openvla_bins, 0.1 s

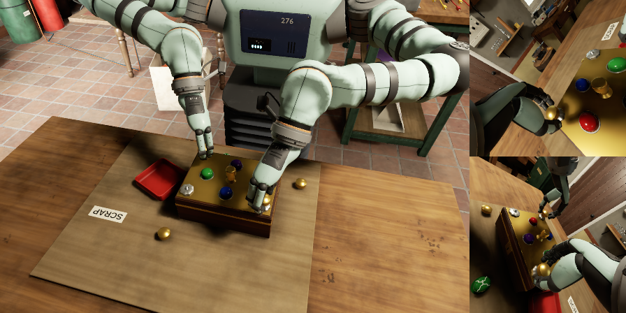R -66 -20 651, 1 71 71, 22 69 -69, 28, tips 13 19 105, 21 59 106, 6 60 105. L 53 74 553, 2 71 71, 54 -60 59, 27, tips 13 -20 104, 21 -59 105, 6 -59 105. Base. Camera 558, -2 -71 -70

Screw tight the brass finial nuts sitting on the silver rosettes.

128 129 128 127 100 101 87 128 128 128 128 128 128 128 128 128 128 128 128 127 99 100 86 128 128 128 128 128 128 128 128 128 128 128 128
